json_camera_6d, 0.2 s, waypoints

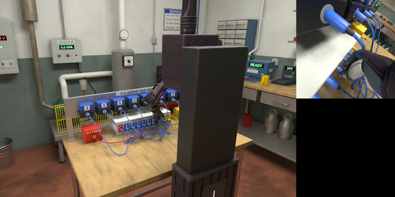R 46 157 1391, -24 90 35, 78 -4 63, 7, tips 13 27 106, 17 47 106, 1 45 106, -10 40 102, -23 40 92. Base. Camera 1414, 0 -96 -28
{"arm": {"position": [0.046, 0.157, 1.391], "rotation": [-0.578, -0.426, 0.696, 0.779, -0.037, 0.625], "gripper": 0.007, "thumb": [0.013, 0.027, 0.106], "index": [0.017, 0.047, 0.106], "middle": [0.001, 0.045, 0.106], "ring": [-0.010, 0.040, 0.102], "little": [-0.023, 0.040, 0.092]}, "base": [0.000, 0.000, 0.000]}

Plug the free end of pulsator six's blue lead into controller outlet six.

{"arm": {"position": [0.038, 0.154, 1.398], "rotation": [-0.577, -0.431, 0.693, 0.779, -0.037, 0.626], "gripper": 0.000, "thumb": [0.018, 0.069, 0.081], "index": [0.016, 0.022, 0.093], "middle": [0.004, 0.032, 0.099], "ring": [-0.009, 0.037, 0.100], "little": [-0.023, 0.040, 0.092]}, "base": [0.000, 0.000, 0.000]}
